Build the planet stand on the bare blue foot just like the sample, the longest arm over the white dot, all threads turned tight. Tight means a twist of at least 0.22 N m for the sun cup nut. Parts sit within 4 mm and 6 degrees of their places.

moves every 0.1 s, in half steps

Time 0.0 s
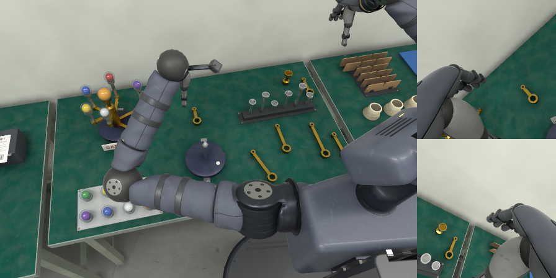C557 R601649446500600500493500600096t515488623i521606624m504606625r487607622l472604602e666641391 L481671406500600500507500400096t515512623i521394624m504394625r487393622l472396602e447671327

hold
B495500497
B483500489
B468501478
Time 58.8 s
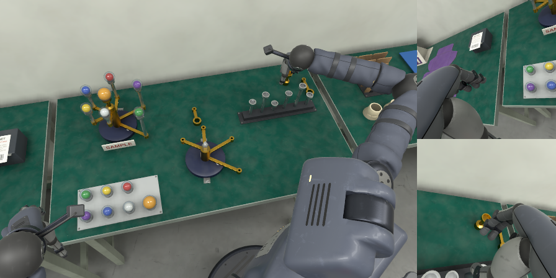C557 R572704450491599504538500592044t515517624i524576625m507576625r490540566l478539560e640655389 L410671297500600500567500425096t515512623i521394624m504394625r487393622l472396602e432670214

R570532536500572500500
R572534535500572500500
R571536533499572498500
R570540531499572498500
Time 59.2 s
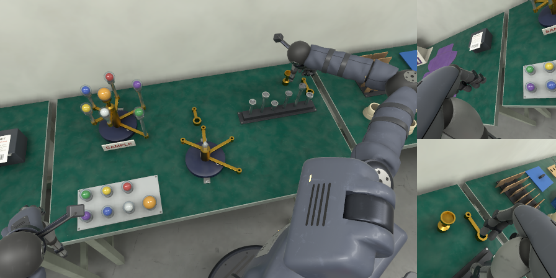C557 R588711458494600508581500558044t515517624i524576625m507576625r490540566l478539560e635654392 L410671297500600500567500425096t515512623i521394624m504394625r487393622l472396602e432670214

R569544529502570499500
R568552528502570499500
R572568526500564500500
R568580523500552500500
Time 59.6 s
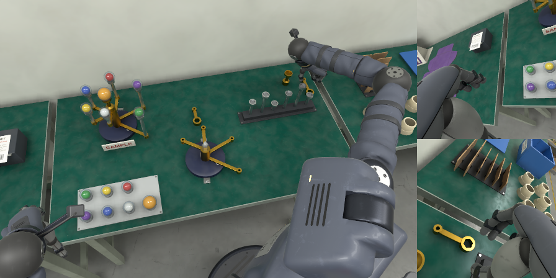C557 R604724465499599510600500509044t515517624i524576625m507576625r490540566l478539560e628657397 L410671297500600500567500426096t515512623i521394624m504394625r487393622l472396602e432670214

R548574514502532499500e473518514
R523556506502512499500e482512509
R508528503500504500500
R502508499
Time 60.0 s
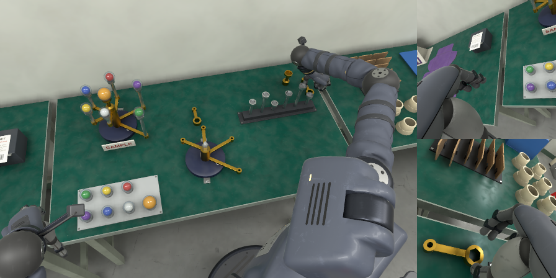C557 R611736467501599510600500494044t515517624i524576625m507576625r490540566l478539560e623660399 L410671297500600500567500425096t515512623i521394624m504394625r487393622l472396602e432670214

hold
hold
hold
R499518498
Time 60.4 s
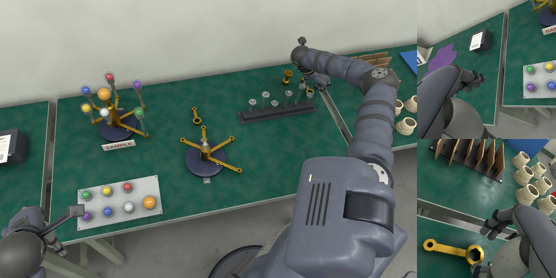C557 R611737467501599510600500494044t515517624i524576625m507576625r490540566l478539560e623660399 L410671297500600500567500426096t515512623i521394624m504394625r487393622l472396602e432670214

R497536499t500504500i500496500m500496500e495520503
R497540499t500505500i500495500m500495500
R500534500i500495500m500495500
R500518500t500504500i500495500m500495500
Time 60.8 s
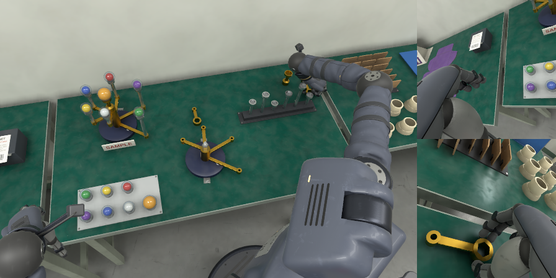C557 R610745467501599510600500494034t515522624i524571625m507571625r490540566l478539560e621664400 L410671297500600500567500425096t515512623i521394624m504394625r487393622l472396602e431671215

Ri500495500m500495500
Rt500503500i500495500m500495500
Rt500503500i500495500m500495500
Rt500499500i499500500m500495500
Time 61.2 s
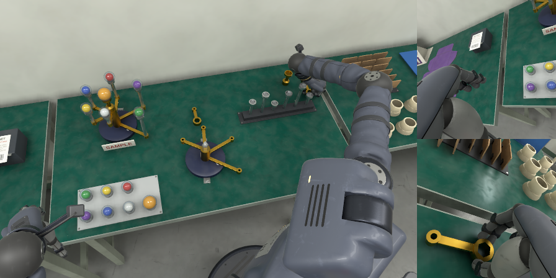C557 R610745467501599510600500494027t515523624i524566626m507566626r490540566l478539560e621664400 L410671297500600500567500425096t515512623i521394624m504394625r487393622l472396602e431671215

Rt501506499i499497499m500497499
Rt502519495i499492497m499493496r500500498l501501498
Rt502525493i499489497m499491496r500500497
Rm499490496l501501497
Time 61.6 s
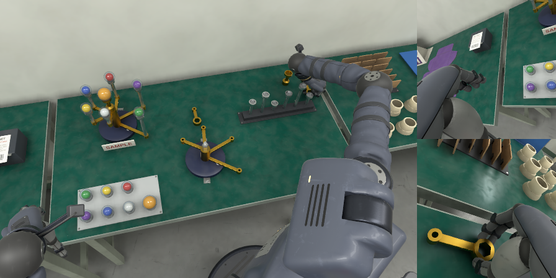C557 R610745467501599510600500494024t515526624i524564625m506565625r490540564l479540558e621664400 L410671297500600500567500425096t515512623i521394624m504394625r487393622l472396602e431671215

Ri498489497m500488495r500500497
R500494500t502523493r500500497l501500498
R500470500500498500500l500500498
R495440498500494500500t502524492i498489496m500487495r500500497l500500498
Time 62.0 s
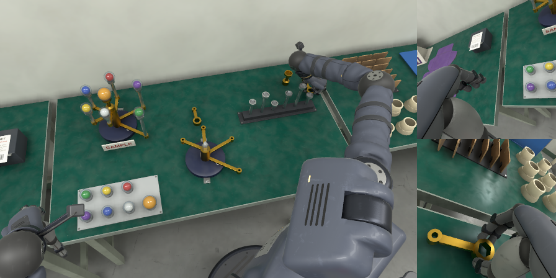C557 R610740467501599510600500495024t515526624i524564625m506565625r490540561l479540555e622663400 L410671297500600500567500426096t515512623i521394624m504394625r487393622l472396602e432671215

R480414492500484500500t502525492i498488496l500500498
R460398487500470500500r500501497l500501498
R438402480500454500500t502528490i498487496m499485494l500501498
R422416471500442500500t503531488i498486495m499484493r500501498l500501498e529476483
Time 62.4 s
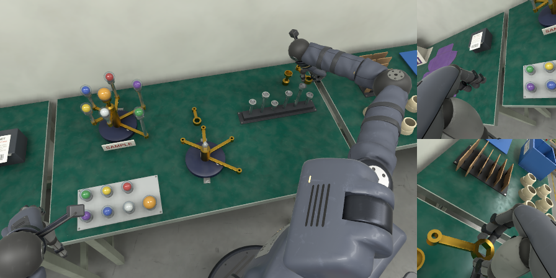C557 R601722464498599510599500517023t515526624i524564625m506565625r490541558l478541553e630658396 L410671297500600500567500426096t515512623i521394624m504394625r487393622l472396602e431671215

R409432464500438500500r500501499
R404444457500438500500t503530489r500501499l500501499
R402454454500438500500r500501499
R398462451500438500500
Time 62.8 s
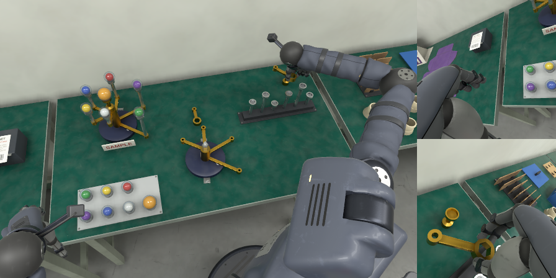C557 R577707453494599508576499565023t515527624i525564625m506565625r490542556l478542551e632655394 L410671297500600500567500426096t515512623i521394624m504394625r487393622l472396602e432670214

R396468446499438503500e490482503
R397474441499438503500
R398478438500438500500
R399484435500438500500
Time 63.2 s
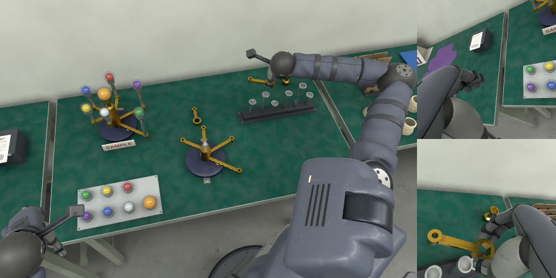C557 R554702440491599505537499593023t515527624i525563625m506565625r490542556l478542551e629651395 L410671297500600500567500426096t515512623i521394624m504394625r487393622l472396602e432671215

R402488432499438503500
R404490428498438501500e474484511
R406492427498438501500e468480512
R407496424499440503500e463482512
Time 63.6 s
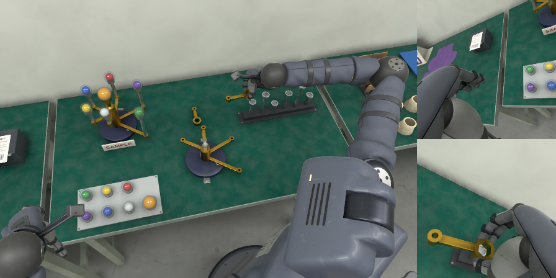C557 R533700424490599499490500599023t515527624i525563625m506565625r490542556l478542551e623648398 L410671297500600500567500425096t515512623i521394624m504394625r487393622l472396602e432670214

R409500421499452503500
R410502418498464501500
R413506414498480501500
R417510413e396476516
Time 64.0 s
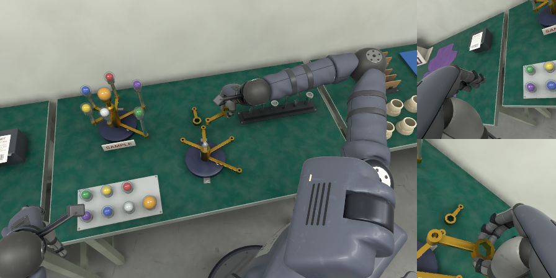C557 R513701405490599496467500595023t515527624i525563625m506565625r490542556l478542551e608644402 L410671297500600500567500426096t515512623i521394624m504394625r487393622l472396602e432670214

R420518411e386478510
R427526412500500500500e385492503
R445536429e408506500
R465546450e434512498
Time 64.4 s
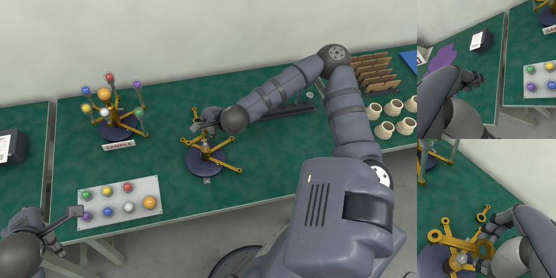C557 R499708387490599497467500595023t515527624i525563625m506565625r490542556l478542551e584642403 L410672297500600500567500426096t515512623i521394624m504394625r487393622l472396602e432670214

R484548474
R496540493
R502524499
hold
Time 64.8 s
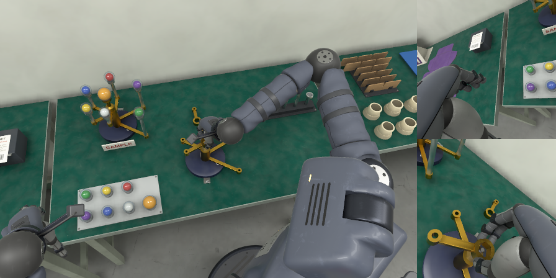C557 R498715385490599496467500595023t515527624i525563625m506565625r490542556l478542551e578646403 L410671297500600500567500425096t515512623i521394624m504394625r487393622l472396602e432670214

hold
hold
R500500500501498502500
R500502500499496503500
R500506500499496503500
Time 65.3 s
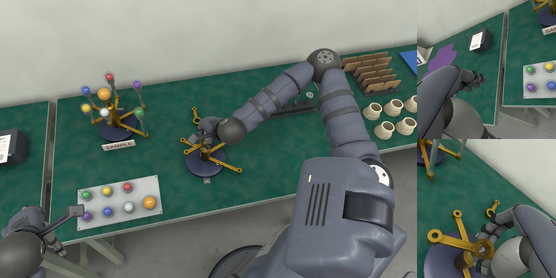C557 R498715385489599496466500594023t515527624i525563625m506565625r490542556l478542551e579646404 L410671297500600500567500425096t515512623i521394624m504394625r487393622l472396602e432670214

R500508500501496502500
R500512500
R500514500
hold
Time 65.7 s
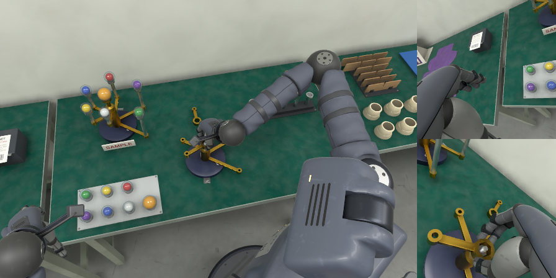C557 R497718385488599496464499593023t515527624i525563625m506565625r490542556l478542551e579648404 L410671297500600500567500426096t515512623i521394624m504394625r487393622l472396602e432670214

R500502500
hold
hold
R500514500500498500500
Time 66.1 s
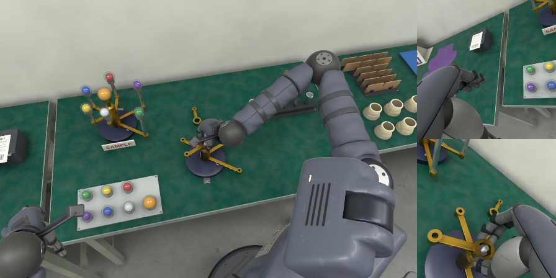C557 R497718385488599496464499593023t515527624i525563625m506565625r490542556l478542551e579648404 L410671297500600500567500426096t515512623i521394624m504394625r487393622l472396602e432670214

R500526500500496500500
R500524500
R500518500500498500500t502523492i497489496m500488495r500501500e496504500
R502510499t500508498i499496499m500496499
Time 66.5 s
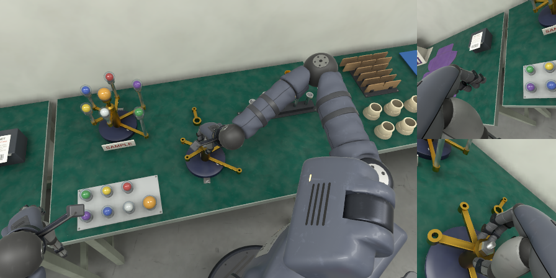C557 R497724385488599496462499593023t515526624i524564625m506565625r490543556l478542551e578651404 L410671297500600500567500425096t515512623i521394624m504394625r487393622l472396602e432670214

Rt500499500i500501500m500501500r500499500
Rt500498500i501502500m500502500r500499500
Rt500497500i500503500m500503500
Rt500496500i500504500m500504500
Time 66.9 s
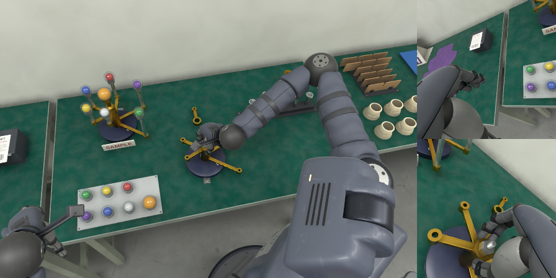C557 R497724385488599496462499593030t515523624i525567625m506568625r490542556l478542551e578651404 L410671297500600500567500426096t515512623i521394624m504394625r487393622l472396602e432670214

R500500500t500492500i500510500m500509500r500500503l501498502
Rt500494500i499509500m500507500r500499504l500499503
Rr500499507l501498505
Ri499501500
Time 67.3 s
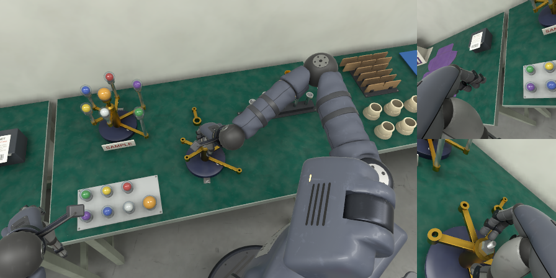C557 R497724385488599496462499593044t515517624i524576625m506576625r490541561l478540554e578651404 L410671297500600500567500426096t515512623i521394624m504394625r487393622l472396602e432670214

Rr500500504l500500502
Rl500500502
Rr500500502
Rt500501501l500500502
hold
R500496500t500501500
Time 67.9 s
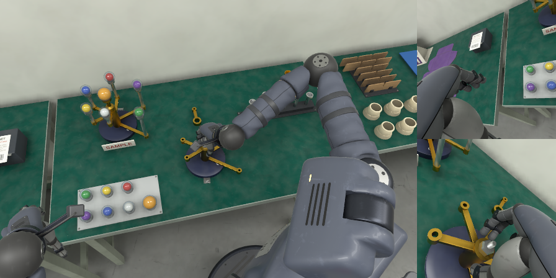C557 R497724385488599496462499593044t515517625i524576625m506576626r490541566l478540559e578651404 L410671297500600500567500425096t515512623i521394624m504394625r487393622l472396602e432670214

R500472500l501499501
R501444502500502500500
R500426509500518500500e503458494
R497422520500534500500e487454489
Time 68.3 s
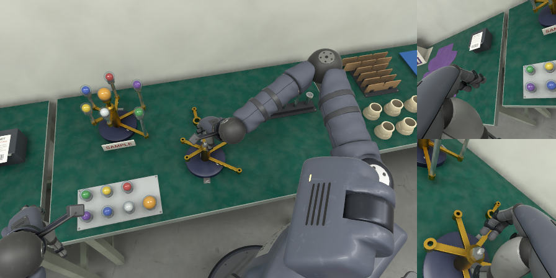C557 R497713386488599497468499595043t515518624i524576625m506576626r490540566l479539560e579645403 L410671297500600500567500425096t515512623i521394624m504394625r487393622l472396602e432670214

R491444539500546500500e477470490
R487476558499554498500e466488491
R486510573499560498500
R486534577499566498500
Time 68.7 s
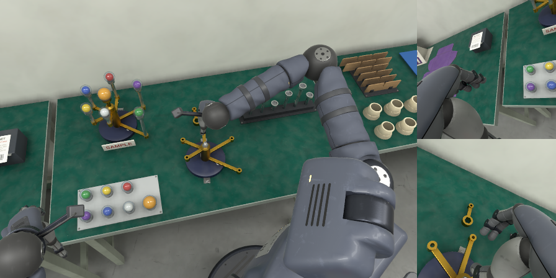C557 R495706396488599500501500600043t515518624i524576625m506576626r490540566l479539560e572642402 L410671297500600500567500426096t515512623i521394624m504394625r487393622l472396602e432670214

R486550577499570498500
R486556573502570499500
R486560568502570499500e434542482
R487562565502570499500
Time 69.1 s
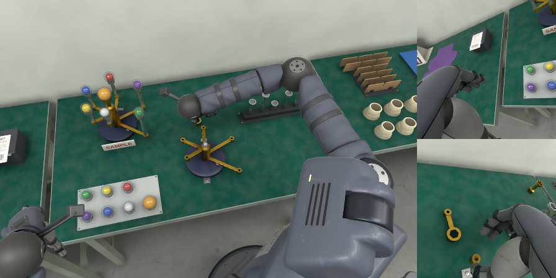C557 R492719415491599506558500582043t515518624i524576625m506576626r490540566l479539560e559652399 L410671297500600500567500426096t515512623i521394624m504394625r487393622l472396602e432670214

R487564563500566500500
R489564557500560500500
R493558544500542500500
R497548529503522501500
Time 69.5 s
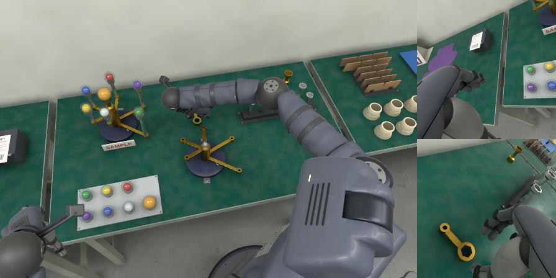C557 R490733427495600508587500550043t515518624i524576625m506576626r490540566l479539560e545665392 L410671297500600500567500426096t515512623i521394624m504394625r487393622l472396602e432670214

R498526514503508501500
hold
R501498502
hold
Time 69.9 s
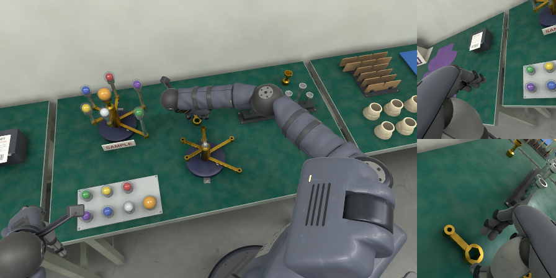C557 R489736428495599509589500546043t515518624i524576625m506576626r490540566l479539560e543668391 L410671297500600500567500425096t515512623i521394624m504394625r487393622l472396602e432670214

hold
hold
R498518501
R498536501t500504500i500497500m500495500
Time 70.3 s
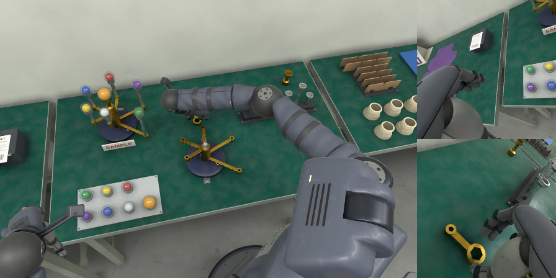C557 R489739429495599510588500547043t515518624i524576625m506576626r490540566l479539560e543669391 L410671297500600500567500426096t515512623i521394624m504394625r487393622l472396602e432670214

R500542500t500505500i500496500
R500534500i500496500m500495500
R502520499t500504500i500496500m500495500
Rt500504500i500496500m500495500
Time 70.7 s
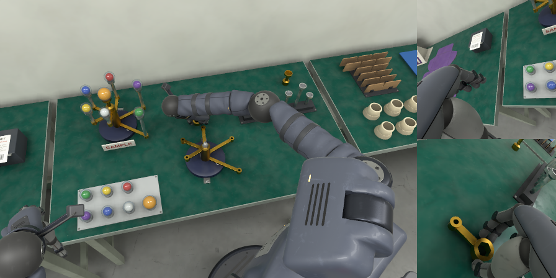C557 R489745429495599510588500547032t515523624i524570625m506569626r490540566l479539560e542673389 L410671297500600500567500426096t515512623i521394624m504394625r487393622l472396602e432670214

Rt500504500i500496500m500495500
Rt500499500i500496500m500499499
Ri500496500m500500499
Ri500496501
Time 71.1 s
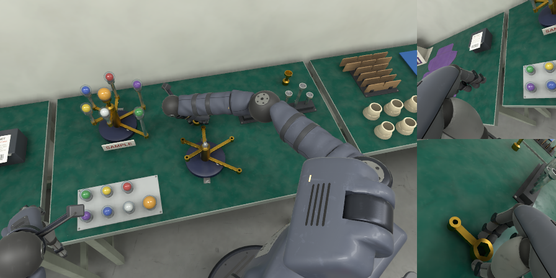C557 R489745429495599510588500547030t515522624i524566625m506568625r490540566l479539560e542673389 L410671297500600500567500426096t515512623i521394624m504394625r487393622l472396602e432670214

Ri500496500
Rt500507499i500498499m500498499
Rt502520495i499493497m500492497r500500498l500501498
Rt503531490i498488495m499487495r500500497l500500497
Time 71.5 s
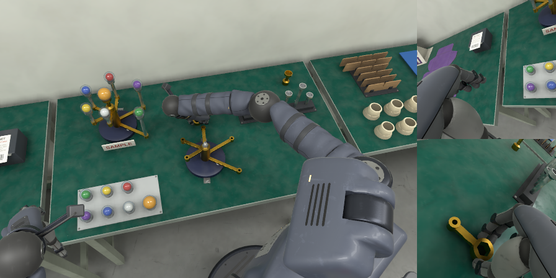C557 R489745429495599510588500547025t515526624i524565625m506566624r490540565l479539558e542673389 L410671297500600500567500426096t515512623i521394624m504394625r487393622l472396602e432670214

R500496500t503528491i498486495l501500497
R501476497500498500500t502520494i498488496m500491497r500500497l501501497e505476506
R501454493500492500500r500500497l501501498
R503444487498474501500l500500498
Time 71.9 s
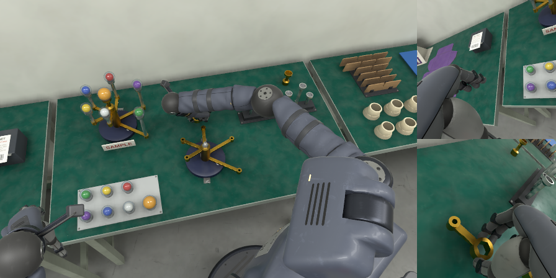C557 R489738427495599509586500551024t515526624i524565625m506566624r491540561l479540555e543668391 L410671297500600500567500425096t515512623i521394624m504394625r487393622l472396602e432670214

R506444481498456501500r499500497l500500498
R507450478500442500500t503521494i498487496m500491497l500500498
R507456478500434500500t503524492i498486495m500489496r500501497l500501498e563450530
R506458477500432500500t503527490i497484495m500488495l500501498e563452526
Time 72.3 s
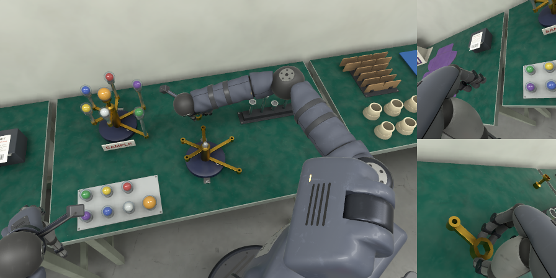C557 R491728423491599506554500584024t515527624i525565625m506565624r490541558l479540552e556658398 L410671297500600500567500425096t515512623i521394624m504394625r487393622l472396602e432670214

R503458476500432500500t504529489m500487494r500501498e563460522
R505460475500432500500r499501499l500501499e566462518
R507460474498432501500t504528490i497483494e569470516
R505460475498432501500e572470512
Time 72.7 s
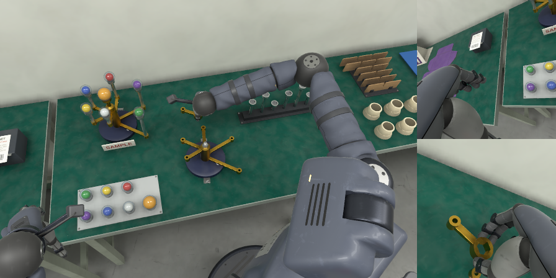C557 R491719417489599500504500600023t515527624i524566625m506566624r490542557l478542551e571649403 L410671297500600500567500425096t515512623i521394624m504394625r487393622l472396602e432670214

R506462472500432500500t502520493i498486495m500490496r500501499
R505464470500432500500t502518495i498487496m500491497
R505464470500432500500r500501499
R507464469500432500500t502519494e562490502
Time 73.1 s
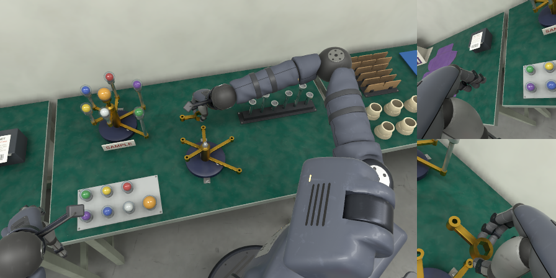C557 R493710410491599495453500588024t515526624i524565625m506565624r490543556l478542551e586646404 L410671297500600500567500425096t515512623i521394624m504394625r487393622l472396602e432670214

R506466468498432501500t502520494i498488496e558490499
R507470465498432501500t503523493i497487496m500491496e548496498
R508472462500432500500t503526491i497485495m500489495e541498497
R508474462500430500500t503529489i497484494m500487494e535500498
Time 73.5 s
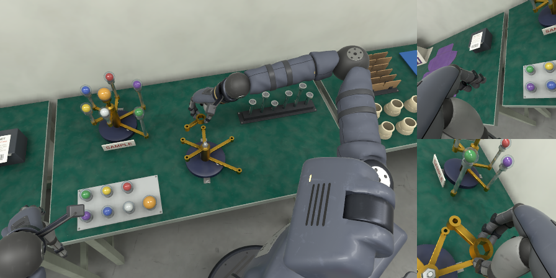C557 R494704402494599491415500553024t515526624i524565625m506565624r490543556l478542551e597644404 L410671297500600500567500425096t515512623i521394624m504394625r487393622l472396602e432670214

R507478461500430500500
R507488458500432500500
R508496455500432500500t503528490
R507506456500432500500
